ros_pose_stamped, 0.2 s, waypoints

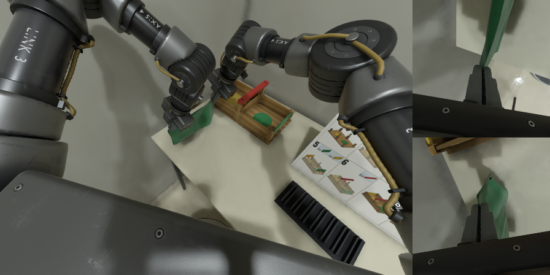R 634 120 144, 10 34 -93, -54 -77 -34, 2. L 439 236 144, 2 39 -92, -55 -76 -34, 2. Head 15 55. Camera 120 19 594, 56 15 -82, 26 -97 0
right_pose: {position: {x: 0.6337, y: 0.1195, z: 0.1440}, orientation: {x: -0.941, y: 0.285, z: 0.002, w: 0.183}}
right_gripper: {position: 0.0021}
left_pose: {position: {x: 0.4389, y: 0.2362, z: 0.1442}, orientation: {x: -0.938, y: 0.282, z: 0.046, w: 0.197}}
left_gripper: {position: 0.0021}
head: {pan: 0.258, tilt: 0.958}

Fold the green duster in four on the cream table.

right_pose: {position: {x: 0.6266, y: 0.1074, z: 0.1340}, orientation: {x: -0.941, y: 0.285, z: 0.001, w: 0.183}}
right_gripper: {position: 0.0000}
left_pose: {position: {x: 0.4318, y: 0.2241, z: 0.1342}, orientation: {x: -0.938, y: 0.281, z: 0.046, w: 0.197}}
left_gripper: {position: 0.0000}
